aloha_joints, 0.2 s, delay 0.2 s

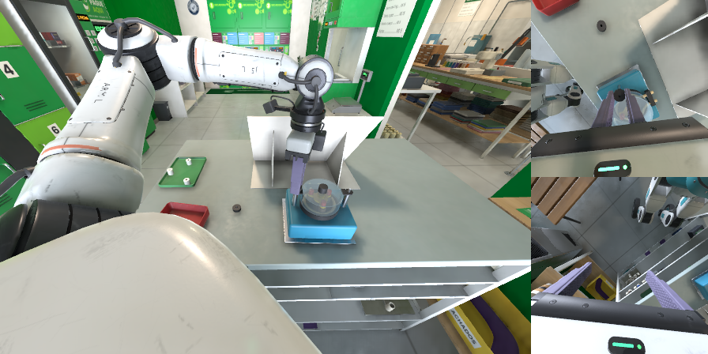R joints -27 125 50 99 -56 101 -145, 397 -333 1138, 0 0 -100, 0 100 0, 128. L joints 131 53 -124 108 -67 84 164, 428 272 1005, 0 0 -100, 89 45 0, 25. Torso joints 342. Base. Head 48 39. Camera 127 64 1323, 52 58 -63, 74 -67 0
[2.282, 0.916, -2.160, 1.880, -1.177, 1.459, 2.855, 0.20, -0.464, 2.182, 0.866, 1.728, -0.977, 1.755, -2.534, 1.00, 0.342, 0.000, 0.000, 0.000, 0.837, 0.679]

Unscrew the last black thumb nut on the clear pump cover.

[2.235, 0.934, -2.099, 1.881, -1.203, 1.489, 2.223, 0.28, -0.465, 2.181, 0.865, 1.730, -0.978, 1.754, -2.533, 1.00, 0.343, 0.000, 0.000, 0.000, 0.836, 0.680]
